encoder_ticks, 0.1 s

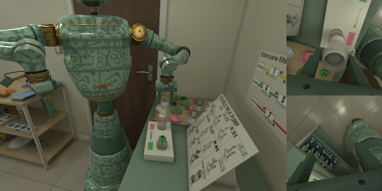R joints 87 47 -92 112 116 -101 157, 419 -198 1091, 1 3 -100, -87 -49 -3, 80. L joints 26 69 -42 127 100 -109 -118, 313 325 1007, -2 0 -100, -38 -92 1, 51. Torso joints 465. Base. Camera 976 12 1366, -88 25 -40, 27 96 0
3039,2586,1000,3319,3365,898,3829,80,2344,2828,1568,3492,3187,807,702,51,465,0,0,2048

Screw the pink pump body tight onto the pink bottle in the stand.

3038,2586,1000,3319,3365,898,3829,80,2332,2819,1566,3482,3163,820,690,41,465,0,0,2048
